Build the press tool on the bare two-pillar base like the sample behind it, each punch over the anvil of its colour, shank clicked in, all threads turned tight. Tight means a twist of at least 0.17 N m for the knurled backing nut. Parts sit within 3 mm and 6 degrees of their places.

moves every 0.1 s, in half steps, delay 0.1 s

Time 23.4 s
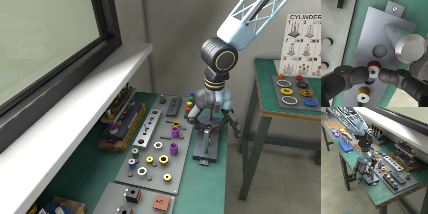C537 R535628391497600500600503503013t500480659i530595676m500516660r470594677e615475399

R500502500498478499500e533548548
R500502500498484499500e541560554
R501504498500484500500e552586567
R500502500500484500500e560600569
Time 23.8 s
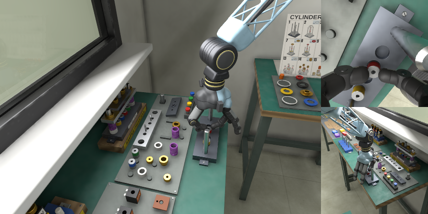C537 R535628391498600499598503519013t500480659i530595676m500516660r470594677e622484409

R499502502e542576548
Re519534519
hold
hold
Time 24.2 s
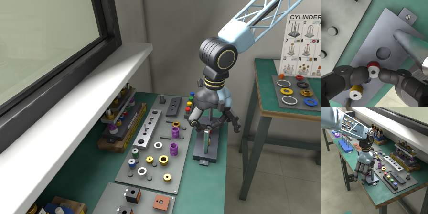C537 R535628391498600498597503525013t500480659i530595676m500516660r470594677e630498418

hold
R500500500
R500498500502500501500
R500496500
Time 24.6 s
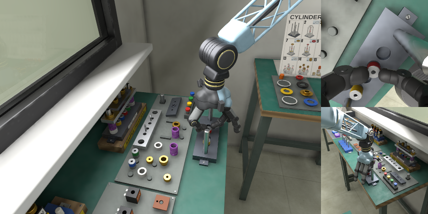C537 R535628391498600498597503524013t500480659i530595676m500516660r470594677e631498418

R501494498
hold
R500498500
hold
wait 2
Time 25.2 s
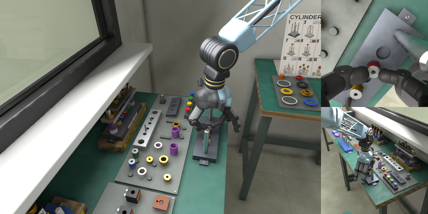C537 R535628391497600499597503524013t500480659i530595676m500516660r470594677e631497418

R500502500
R500506500t500511494m500483491e502512505
R500506500498500499500t500504498m500494497e502512505
Rt500499500m500501500e501506503
R500502500
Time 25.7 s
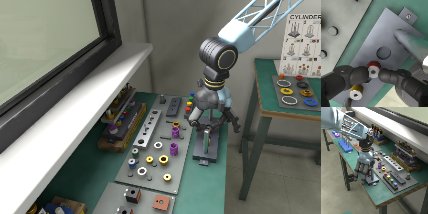C537 R535628391498600498597503524013t500480659i530595676m500516660r470594677e631498419

Rt500498500
Rm500502500
Rt500496500m500504500
Rt500495500i500510495m500506500r500510495
Rt500497499i500519489m500504500r500517491
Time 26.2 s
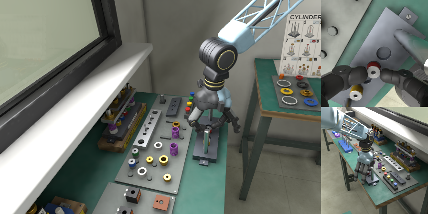C537 R535629391498600498597503524019t500477659i530595676m500519660r470595677e631498418

Rt500499499i500520488r500517490
R500498500500504500500t500501499i500517488r500516489
R500498500500524500500i500511492r500514489
R501500498500546500500i500508494r500511491e495486493
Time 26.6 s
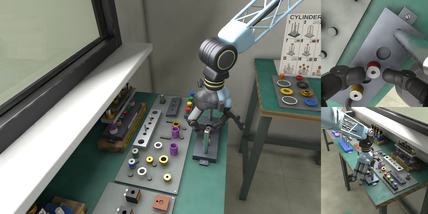C537 R535628391498600498597503522024t500475658i530618662m500522660r470615664e631498418

R501500498500560500500
R499500497500558500500t500502500i500502498m500498500r500504497e491486491
R500498500500538500500t500505500m500495500
Rm500495500
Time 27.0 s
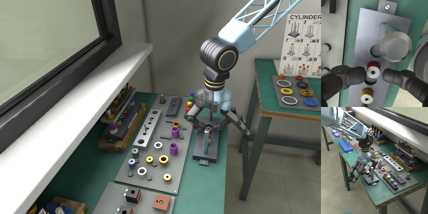C537 R535628391497600499599503484022t500476658i530623658m500521660r470625657e629495417

R500500500t500504500m500495500
Rt500499500m500495500
Rt500501499i500503497m500496498r500499501
Rt500506496i500499500m500489494r500496504
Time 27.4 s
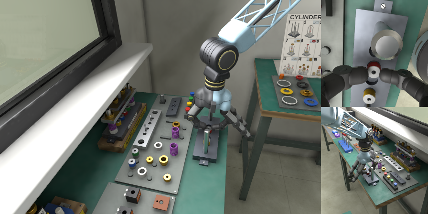C537 R535628391497600499598503481015t500478658i530621660m500517661r470625657e629495416

Rt500512493i500496503m500483489r500493506
Rt500513493i500494505m500481488r500491508
Rt500514493i500495504m500479488r500490507
Ri500496503r500493505
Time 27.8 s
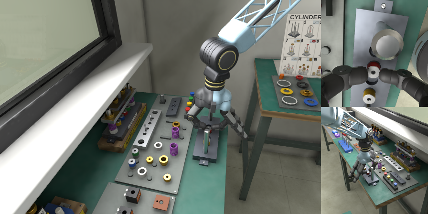C537 R535628391497600499598503482015t500478658i530613667m500517660r470616664e629495416

Rt500514492i500496502r500493505
Ri500497502r500492505
hold
R500502500501492498500i500495503r500497502
